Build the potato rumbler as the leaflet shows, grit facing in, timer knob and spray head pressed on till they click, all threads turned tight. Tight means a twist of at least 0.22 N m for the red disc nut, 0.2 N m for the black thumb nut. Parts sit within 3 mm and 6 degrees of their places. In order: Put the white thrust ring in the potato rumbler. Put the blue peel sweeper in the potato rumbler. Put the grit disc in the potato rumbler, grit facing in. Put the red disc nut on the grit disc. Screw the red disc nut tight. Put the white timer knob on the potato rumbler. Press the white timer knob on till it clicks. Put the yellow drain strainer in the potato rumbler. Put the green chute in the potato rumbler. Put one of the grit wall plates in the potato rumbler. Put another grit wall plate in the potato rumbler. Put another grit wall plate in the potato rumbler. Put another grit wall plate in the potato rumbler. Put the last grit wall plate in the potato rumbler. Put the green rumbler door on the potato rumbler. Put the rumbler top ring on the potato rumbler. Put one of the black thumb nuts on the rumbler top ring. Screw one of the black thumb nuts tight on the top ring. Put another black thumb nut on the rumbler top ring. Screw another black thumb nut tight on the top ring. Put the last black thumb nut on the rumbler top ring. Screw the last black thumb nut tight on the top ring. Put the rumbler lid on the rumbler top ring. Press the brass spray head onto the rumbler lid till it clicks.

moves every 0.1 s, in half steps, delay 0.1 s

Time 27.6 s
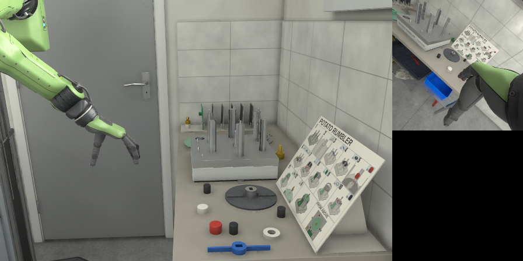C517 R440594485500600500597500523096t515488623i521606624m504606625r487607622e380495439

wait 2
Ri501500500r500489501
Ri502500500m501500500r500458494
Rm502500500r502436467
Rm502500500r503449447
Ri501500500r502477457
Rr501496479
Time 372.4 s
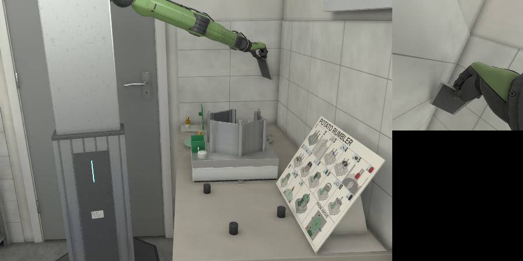C517 R585552737536583543577447537000t514542624i524555625m506555625r490543556e504501654

R456496497490464512500
R448492501484466516500
R444494505480466516500
R436500511474468516500
R424508519466472516500
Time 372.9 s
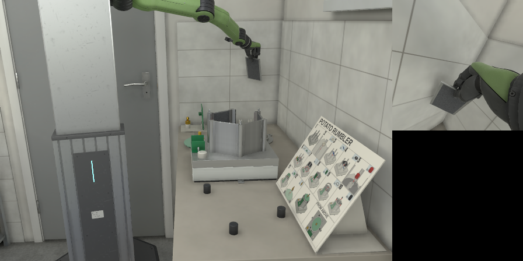C517 R571552737512591540566463565000t514542624i524555625m506555625r490543556e508484653

R416518525462476517500
R424526525468482514500
R446524517476490508500
R474512506488496504500
hold
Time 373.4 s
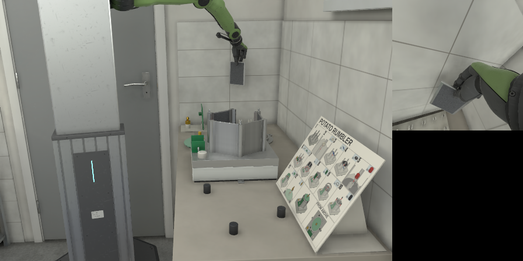C517 R553558742496599515556490582000t514542624i524555625m506555625r490543556e504472667

hold
hold
hold
R498498502
hold
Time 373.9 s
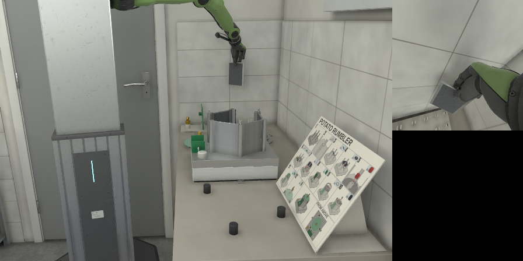C517 R553558741495599515557490582000t514542624i524555625m506555625r490543556e504473667

R500498500
R500496500
hold
hold
hold
B498500496
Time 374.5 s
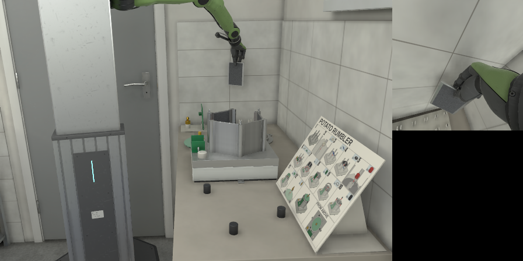C517 R553557742495599515557490582000t514542624i524555625m506555625r490543556e504472667

Rt510550462i493471482m497470479 B492500486
B484500473
R504498492 B477501459
R506496486 B470501447
B464502438
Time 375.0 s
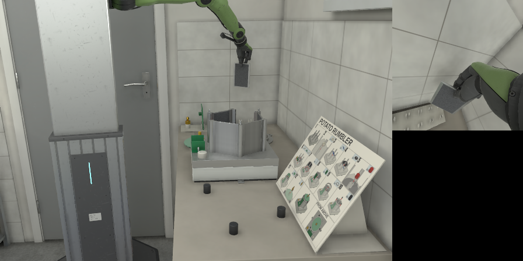C517 R566558720497599515564490577000t515542624i524555625m507555625r490543556e511473645

B460503431
R498496496 B457503425
B455503423
R498496498 B454503422
B454504420
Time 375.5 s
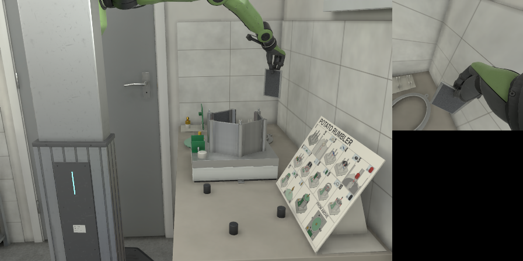C517 R592558648501599516581490558000t515542624i524555625m507555625r490543556e519473588

B456503424
B459503431
B463502438
B469502446
R498498508 B475502458
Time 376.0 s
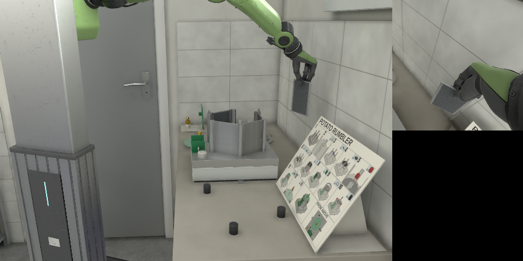C517 R597557572505599515593490535000t515542624i524555625m507555625r490543556e513473536

R500500510 B482501469
B489501484
R500500510 B495501496
B493501509
R500500508498500500500 B486500523
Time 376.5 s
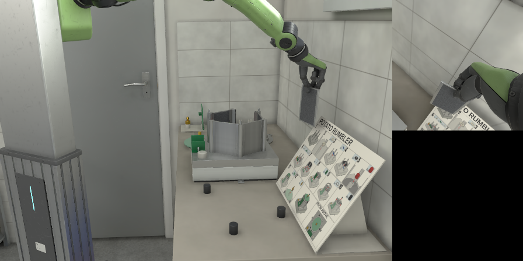C517 R595557550506599515596490528000t515542624i524555625m507555625r490543556e510473524

R498498502 B476500538
R496494496 B467499551
R496494496 B459498563
B454497572
R498498504t509550463 B450497578
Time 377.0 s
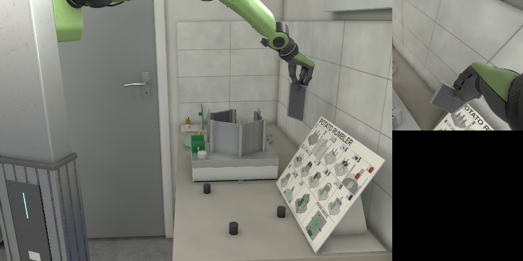C517 R586557571504599515590490542000t515542624i524555625m507555625r490543556e506472532

B448496580
B448496581
B450496579
B453496573
B457497566
